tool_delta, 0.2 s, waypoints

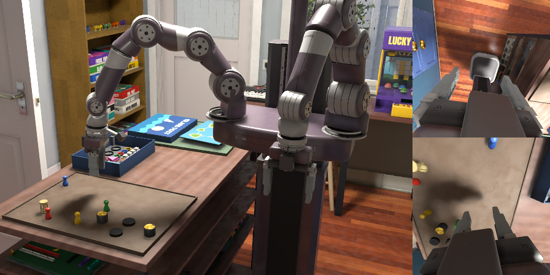R -349 631 1422, -6 100 2, 14 -1 99, 49. L 210 524 1052, 0 100 0, -92 0 39, 94. Base. Camera 738, 1 34 94, 100 -2 0

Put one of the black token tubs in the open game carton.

R477447499501501494501 L500500500500500500500 B500500500
